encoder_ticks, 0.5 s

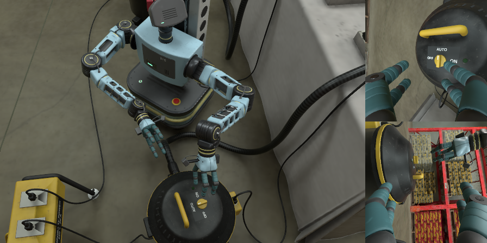R joints 94 2 -100 89 -24 -27 121, 496 275 476, 46 89 5, 0 -6 100, 112, tips 19 -66 131, 19 66 131, -19 66 131, -19 -66 131. L joints -39 116 61 74 82 -83 56, 562 535 550, 51 32 -79, -46 -68 -57, 58, tips 19 37 131, 19 -37 131, -19 -37 131, -19 37 131. Torso joints 12. Camera 945 668 1664, -44 -27 -86, -56 83 2
3123,2071,906,3060,1778,1739,3426,112,19,-66,131,19,66,131,-19,66,131,-19,-66,131,1606,3365,2745,2894,2982,1102,2681,58,19,37,131,19,-37,131,-19,-37,131,-19,37,131,12

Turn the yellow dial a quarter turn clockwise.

done
